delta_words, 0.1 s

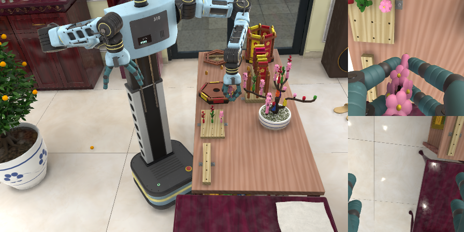R -248 627 970, 0 100 0, 100 0 4, 112, tips 19 -66 131, 19 66 131, -19 66 131, -19 -66 131. L 201 960 1258, 0 99 -16, 100 0 -2, 4, tips 18 8 130, 19 -12 131, -19 -6 130, -19 4 130. Base. Camera 1197, -6 64 77, 100 9 0

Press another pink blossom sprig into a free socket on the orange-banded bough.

R right 0r500500500 L right 57 up 46 away 1 tipaway 1 ccw 10 close 4t500488494i500520490m500518490r500483489 B500500500
